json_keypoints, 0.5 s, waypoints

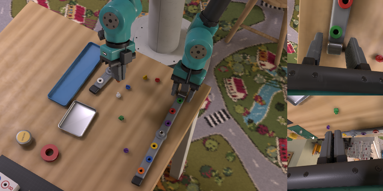R 747 -101 140, 48 7 -88, -67 67 -31, 3. L 715 103 22, 38 -13 -91, -33 -94 0, 44. Camera 1473 47 1301, -50 -5 -87, -13 99 2
{"right": {"points": [690.2, -109.5, 244.7, 755.1, -108.8, 143.1, 739.6, -93.3, 135.9]}, "left": {"points": [668.7, 119.4, 131.7, 704.0, 73.2, 22.0, 725.3, 133.7, 22.1]}}

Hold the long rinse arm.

{"right": {"points": [690.3, -109.7, 244.7, 754.1, -107.9, 142.6, 740.6, -94.4, 136.4]}, "left": {"points": [668.6, 119.5, 131.5, 711.3, 94.0, 21.8, 718.0, 112.9, 21.9]}}
